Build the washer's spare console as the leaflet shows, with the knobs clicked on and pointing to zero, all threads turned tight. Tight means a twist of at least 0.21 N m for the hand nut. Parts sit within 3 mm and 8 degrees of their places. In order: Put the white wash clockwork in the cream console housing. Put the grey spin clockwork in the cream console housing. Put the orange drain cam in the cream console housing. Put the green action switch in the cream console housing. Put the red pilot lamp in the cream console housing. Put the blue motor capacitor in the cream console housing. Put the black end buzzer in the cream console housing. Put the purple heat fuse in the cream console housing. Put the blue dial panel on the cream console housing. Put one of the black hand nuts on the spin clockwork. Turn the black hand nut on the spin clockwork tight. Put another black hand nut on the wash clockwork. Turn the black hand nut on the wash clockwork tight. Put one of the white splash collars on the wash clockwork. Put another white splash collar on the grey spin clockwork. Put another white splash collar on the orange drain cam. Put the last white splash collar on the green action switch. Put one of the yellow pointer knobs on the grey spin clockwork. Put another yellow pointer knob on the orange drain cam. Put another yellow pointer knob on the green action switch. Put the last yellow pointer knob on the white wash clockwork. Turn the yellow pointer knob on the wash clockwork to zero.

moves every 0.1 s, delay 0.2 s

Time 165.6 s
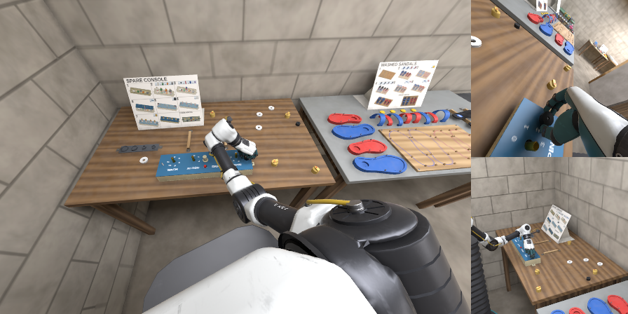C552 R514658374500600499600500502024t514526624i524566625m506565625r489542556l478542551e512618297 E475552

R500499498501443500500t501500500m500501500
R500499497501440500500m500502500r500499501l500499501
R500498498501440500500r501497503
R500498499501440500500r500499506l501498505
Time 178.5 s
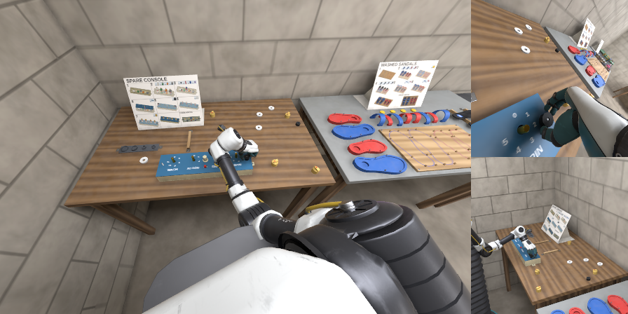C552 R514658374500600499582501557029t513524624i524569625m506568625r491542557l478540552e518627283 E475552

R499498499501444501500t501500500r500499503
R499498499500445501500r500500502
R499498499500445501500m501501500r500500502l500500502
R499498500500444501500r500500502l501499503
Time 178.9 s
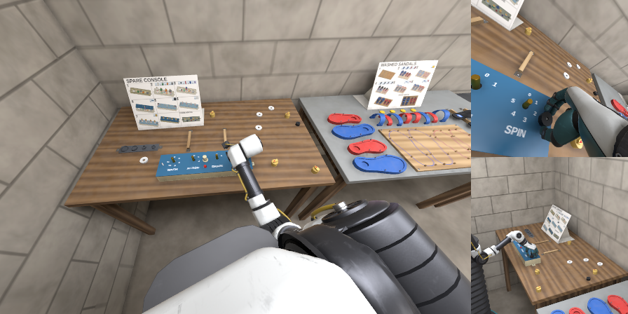C552 R514658374501600499501500600030t514524624i524569625m506568625r490541561l478540555e535632276 E475552

R499499499499446501500r500500502
R499498499499445501500t501504500i499496500m500497500r500500503l500500503
R499498500499444501500
R499498500499445501500t500504500i500496500m500496500l500500501
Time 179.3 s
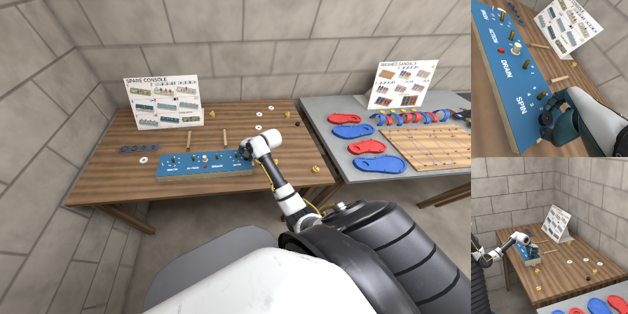C552 R514659374501600500430501571030t514524624i524569625m507569625r490540563l479539558e555627285 E475552

R499498500499461502500t500499500i500501500m500496501
R499498499499481502500m500496501
R500498498499512500500t500501500i500499500m500501500
R501499498500540499500t500508499i500496500m500499499l500500499
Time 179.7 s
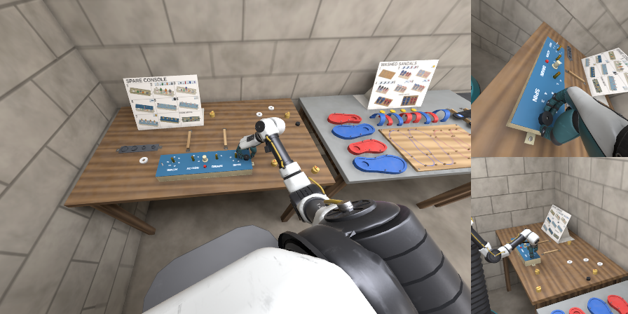C552 R514659374501600500400501508025t515526624i524567625m506565625r490541566l478539560e557620299 E475552

R500499498500554500500t501513498i499493499m500496498r500500497l501500497
R499498498501557501500t502517496i499491498m499492497
R498498499501556500500t503517495i499490497m499491496r500500497l501501497
R498498499501555500500r500500497l501500497
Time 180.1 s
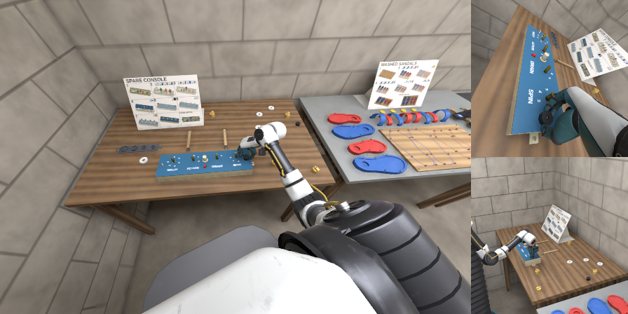C552 R514659374501600499412501548023t514528624i524566626m507565625r490541565l479539559e559624290 E475552

R498498499500554500500t504518495i498489497m500490497l500500498
R498498500500554499500t504519494r500500497l500500498
R498498500500556499500r500501497l500500498
R498498500500558499500
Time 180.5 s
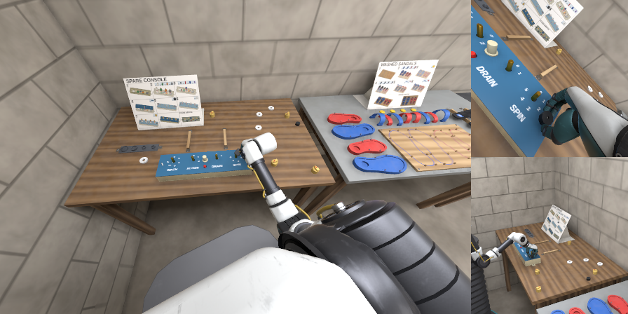C552 R514659374499600499472500596021t513528624i524565625m506564625r490540561l479539555e544631278 E475552

R498498500500561499500t505520494r500501498l500501498
R498498500500562499500
R498498501500561499500r500501498
R498498501500562499500
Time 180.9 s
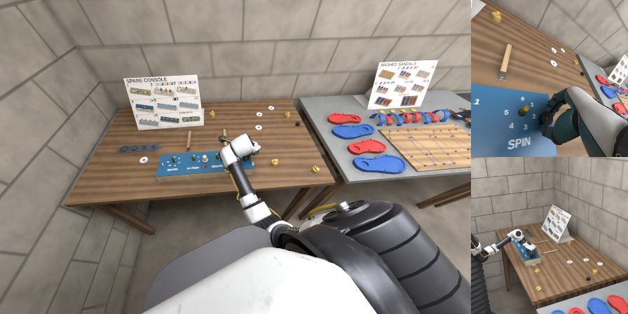C552 R515659374499600499552501585021t514528624i524565625m506563625r490541558l479540553e523630278 E475552

R498498501500557498500r499501499l500501499
R499497501500537498500
hold
R499497501500503500500
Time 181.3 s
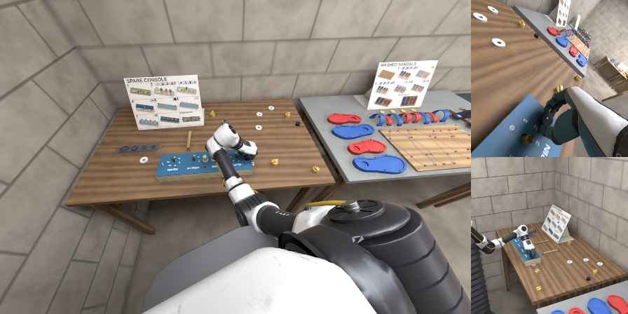C552 R514659374500600500599500517021t514528624i524565625m506563625r490542556l478541551e513621293 E475552

hold
hold
R500497502500502500500t503510498i499495499m500496498
R500496502501502501500t500501500i500500501m500499500
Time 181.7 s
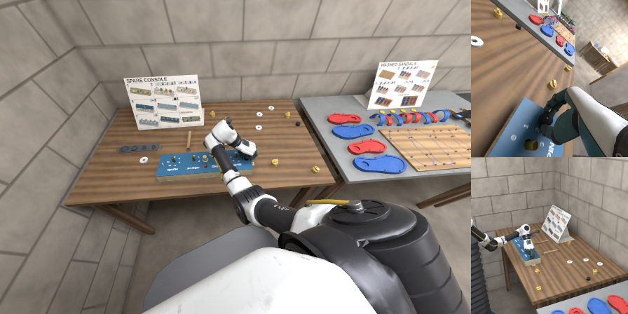C552 R514659374500600500600500503021t513528624i524565626m506563625r490542556l478542551e512619296 E475552

R500496502501500501500t500498500i500502500m500502500
R499497501500493500500t501496500i500504500m500504500
R499497501500472500500i500505499m500504499
R499498499500452500500t501498500m500503500
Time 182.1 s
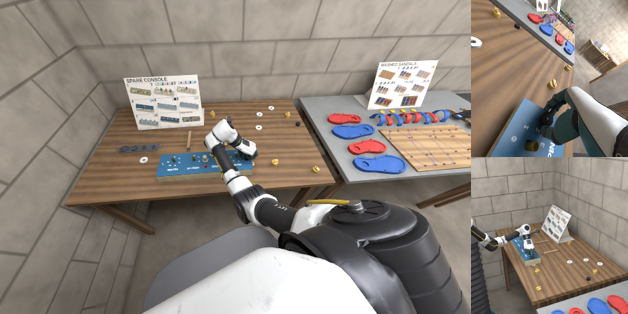C552 R515659374499600500600501502024t512526625i524566626m506565626r490542556l478542551e512618297 E475552

R500498497501443500500
R500498497501440500500t501500500i500500501m500502500r500500503l500499504
R500498498501440500500i500499500m500501500r500499504l500499503
R500499500501440500500t501501500r500498507l501498506
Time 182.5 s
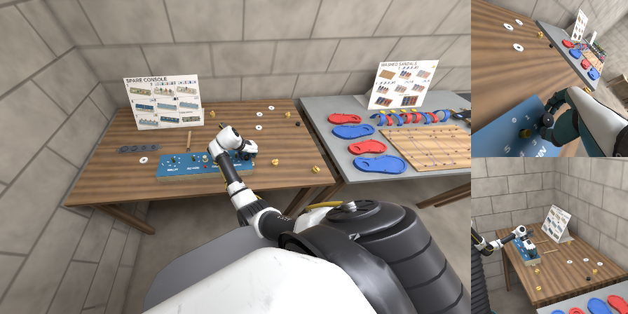C552 R514658374499600500583501556032t513523625i524571625m506569626r490542556l478542551e517626284 E475552

R499499500501441500500l501500503
R499498499501443500500r500501503l500500503
R499498499501445500500r500500502l500500502
R499498499500445501500
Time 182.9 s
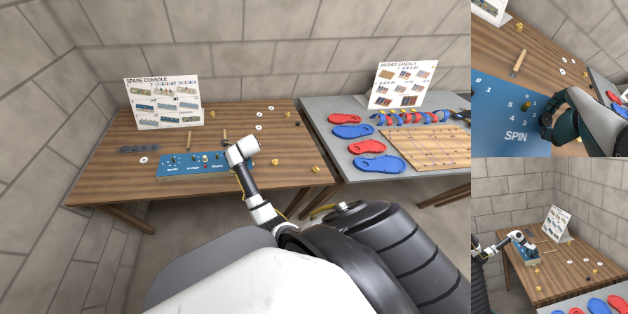C552 R515659374500600500511500599031t514523625i524569625m506570626r490540563l478540557e533632276 E475552

R498498499499446501500
R499498500499445501500r500500501
R499499500500445501500t501506500i500495500m500494500r500500501l501499501
R499499500500444501500
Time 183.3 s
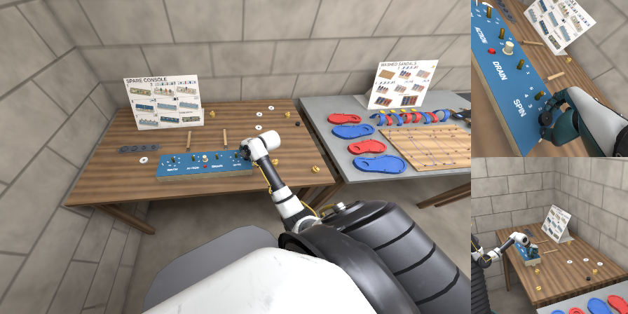C552 R514658374501600500437500578031t514524625i524569625m506570626r490541565l478540559e553628283 E475552

R499498499499450501500t500506500i500495500m500494500
R499497499499470501500t500500499i500500499
R499498499499496501500t499507498i499496499m500497498
R500499499499527500500t500515496i499493498m500494497r500500497l500500498
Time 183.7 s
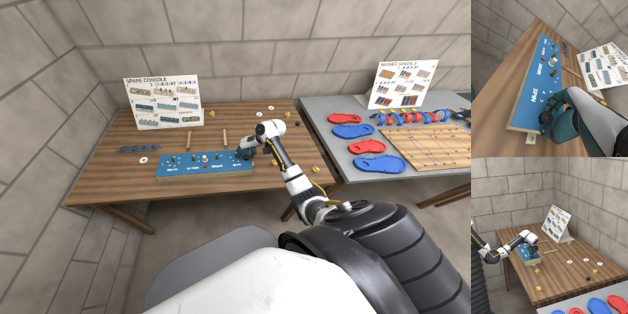C552 R514659374501600501402500521024t516527625i524567626m506565626r490540566l479539560e557620297 E475552

R500499498500548500500t500516496l501500497
R500499498500556500500i499493498r500500497
R499498499500557501500t503516496i499491498m500494498r500500497l501501497
R498498500500555500500t504518495m500492497
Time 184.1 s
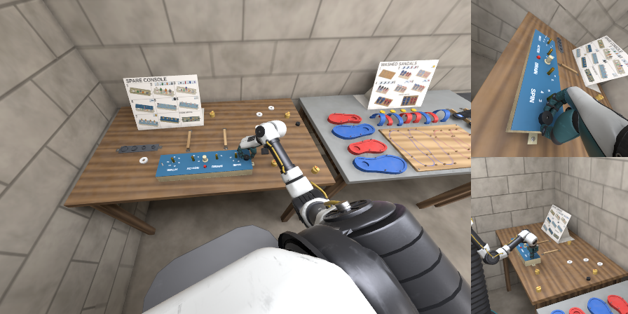C552 R514659374500600500404501529022t514528624i524566625m506564625r490540564l479539558e559623292 E475552

R498498500501554499500i498490498r500500497l500500498
R498499500500554499500t504519494r500501497l500500498
R498499500500554499500i498491497l500500498
R498498500500557499500t505519494r500501497l500501498
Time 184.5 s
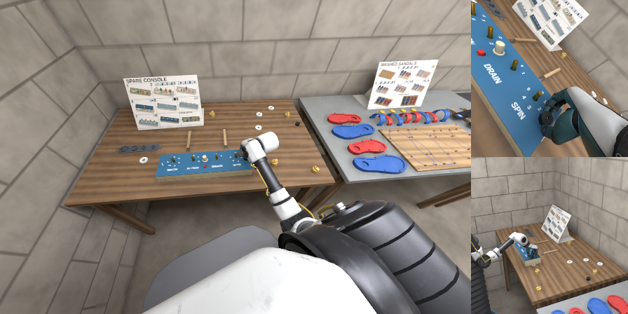C552 R514659374499600500464500593021t514528624i524565625m507563625r490540561l479539555e546631278 E475552

R498498500500560499500
R498498501499561499500
R498498501499561499500r500501499l500501499
R498498501500561499500
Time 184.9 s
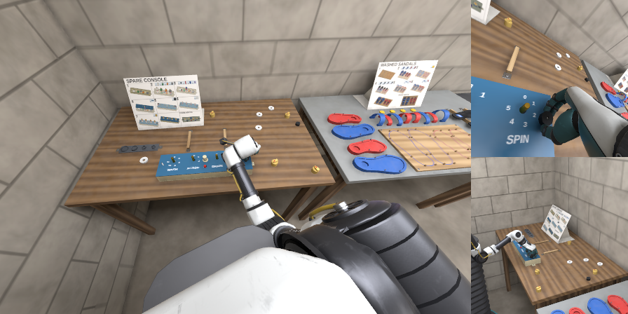C552 R515659374499600500543501590021t514528624i524565625m507563625r490541557l479540552e526631277 E475552

R498498502500561499500
R499497502499549499500t503510498i499496499m500497499
R499496501499526499500t501500500i500501500m500499500r500499500
R499495501t501498500i500502500m500502500
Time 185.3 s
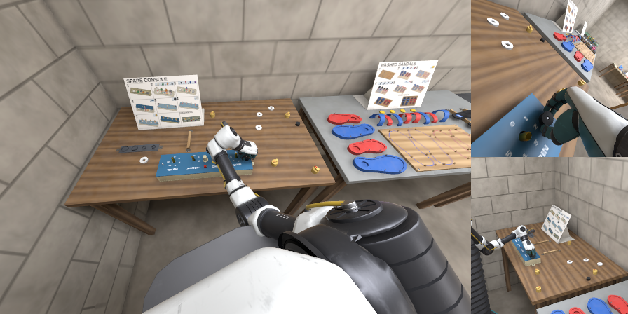C552 R514659374499600501597501524021t513528624i524565625m506563625r490542556l478541551e514622292 E475552

R499495501500499500500t502496500i500504500m500504500
R499497500499483501500i500504500
R499499498499461501500t501498500i500502500
R499499497500446500500
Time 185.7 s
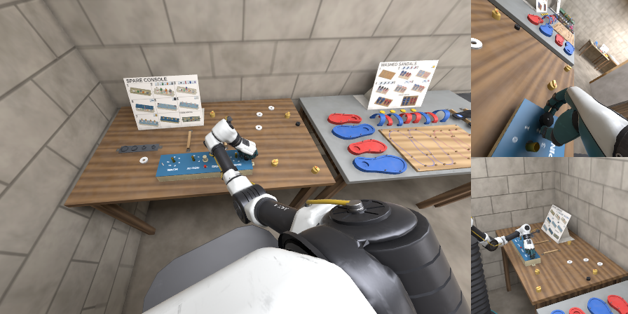C552 R514658374500600501600500503027t513525624i524567625m506567625r490541556l478541551e512618296 E475552

R500498497501440499500m500501500r500499502l500499502
R500498498501440500500t501500500r500500504l501497503
R500498499501440500500t501501500m500501500r500499503l501499505
R500498500501441500500m500501500r500500506l500500503
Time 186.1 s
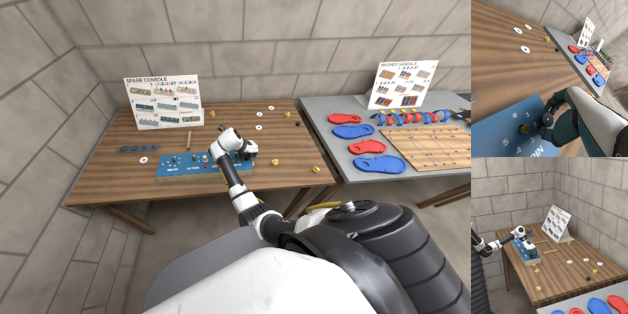C552 R514658374499600500583501556031t514523624i524569625m506568625r490541557l478541551e518627282 E475552

R500499500501443500500l500499503
R499499499500445500500i500501500r500500504l500500502
R498498499500445500500
R498498499500445501500r500500501l501500502
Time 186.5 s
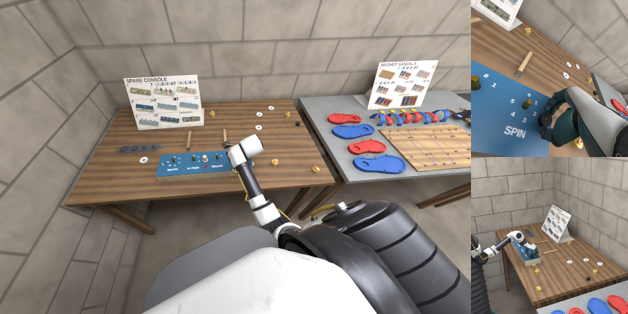C552 R514658374500600500502500600031t515523624i524569625m506569625r490540563l478539556e535632276 E475552

R499499499500446501500r500500501
R500499500499445501500t500505500i500496500m500495500
R500499500499444501500
R499498500499445501500t500505500i500496500m500495500
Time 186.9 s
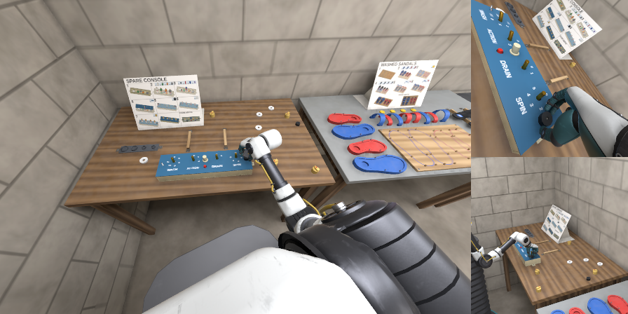C552 R514659374501600501431500572031t515524624i524570625m506570625r490540565l479539559e555628284 E475552

R499498499499459501500t501500500i500501500
R499499499499482501500t500506498i499498499m500497498
R500499498499513501500t500514496i499494498m500495497r500500497l500501498
R500499498500540500500t500516496m500495498l501500497
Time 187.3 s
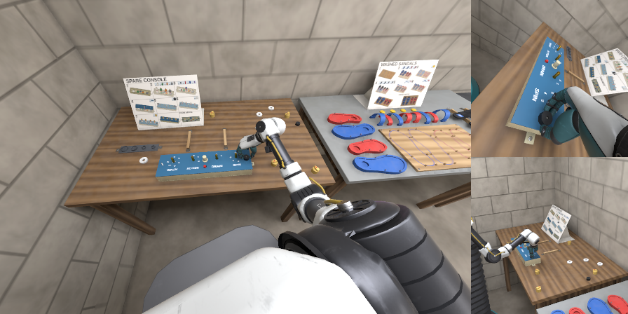C552 R514659374500600501400500508025t515526625i524567625m506565626r490540566l479539559e557620298 E475552

R499499498500553500500i499494499r500500497l501500497
R498498498500557501500t503516496i499493499m499493498r500500497l500500497
R498498499500555500500t504518495i499492498m499492497
R498499500500554500500r499500497l500500498
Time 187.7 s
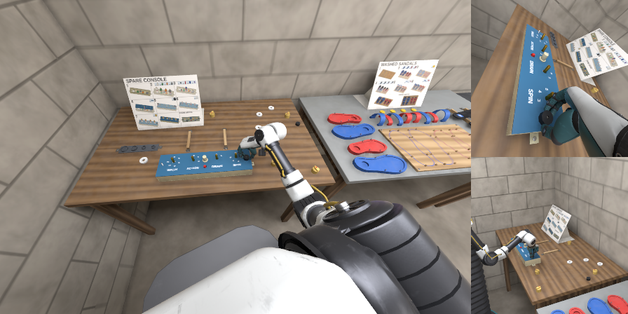C552 R514659374500600500413500549022t513528624i524567625m507565625r491540563l480539556e559624290 E475552

R498499501500554500500t504518495i498491498m500491497r499500497l500501498
R498498500500555499500l500501498
R498498501500556499500t505519494r500501498l500501498
R498499501500558499500
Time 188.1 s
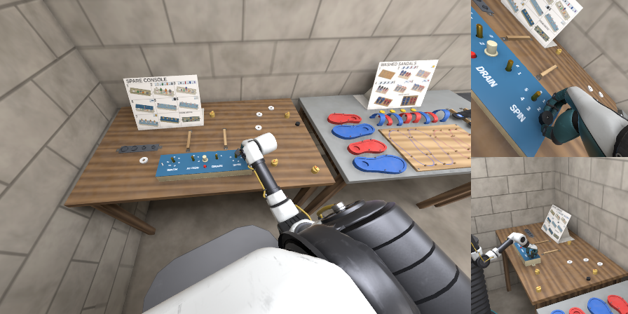C552 R514659374499600499472500596021t513528624i524566625m506564625r490540559l479539554e544631278 E475552

R498499501500560499500
R498499501500562499500m500493498r500501499l500501499
R498499502499563499500
R498499502499562499500
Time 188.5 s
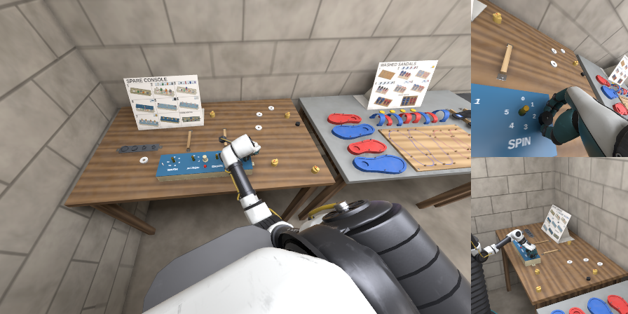C552 R515659374498600500551501586021t514528624i524565625m506563625r490541558l478540552e524630278 E475552

R499498502499558499500m500493497r500501499l500501500
R499498501500537499500
R500498501500515499500
hold
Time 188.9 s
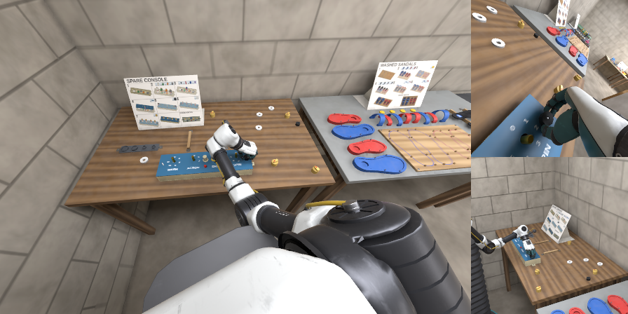C552 R514659374499600500597501525021t513528624i524565625m506563625r490542557l478541551e513621294 E475552

hold
R500496502499501500500t505515496i499494498m500494498r500501500
R500495502t502505499i500498499m500498499r500501500
R500495501500499500500t500499500i500501500m500501500r500499500
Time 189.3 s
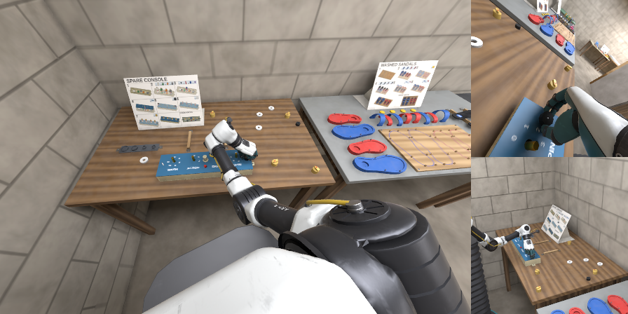C552 R514659374500600500600500503021t512528624i523565625m506563625r490542556l478542551e512619297 E475552

R500495501500492500500t500497500i500503500m500503500r500499500
R499496501500474500500t500497500i500504500m500504500
R499498499500456501500i500503500
R500498497500447500500i500501500
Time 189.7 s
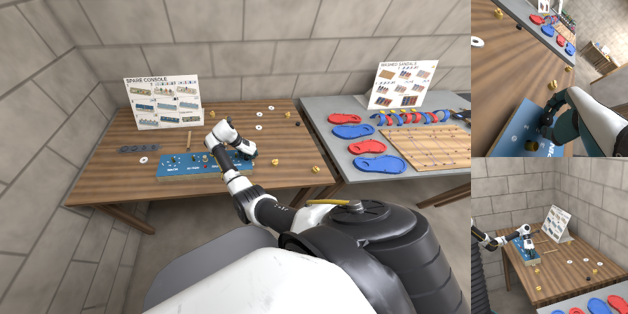C552 R515658374500600500600500506026t512525624i524566625m506566625r490542556l478542551e512619296 E475552

R500498497501444500500
R500498499501445500500t501500500m500501500r500500503l501498502
R500499499501444500500t502500500r500499504l500499503
R499499500501445501500t502500500i500501500m501501500r500497504l501498505
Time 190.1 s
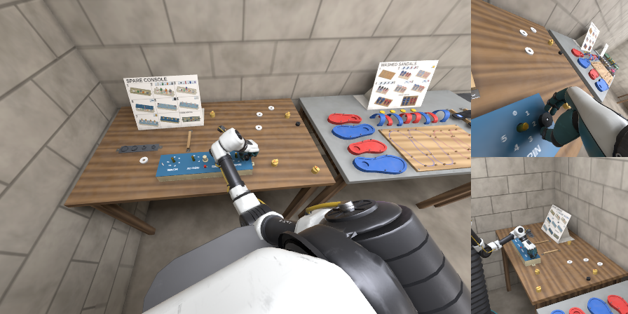C552 R514658374499600499572501569030t512523624i524569625m506568625r490542556l478542551e519628282 E475552

R499499499500444501500t502500500r500499505l500499504
R499498499500445501500r500500504
R499498499500446501500r500501503l500500502
R499498500500447501500r500500502
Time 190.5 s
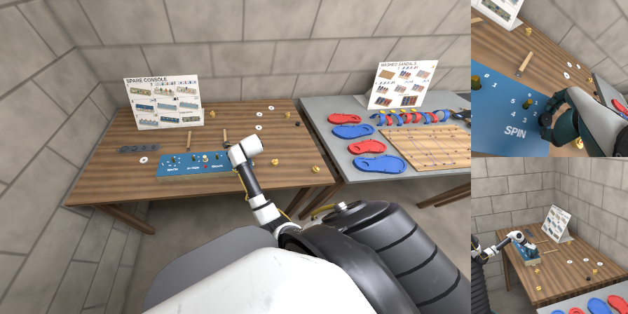C552 R514658374500600499501501600031t514523624i524570625m506569625r490540562l478540556e535632276 E475552

R499499499500447501500r500500502l500500502
R499499499500447501500
R499498499499445501500t500504500i500498500m500496500l501499501
R500498500499444501500t500505500i500496500m500495500
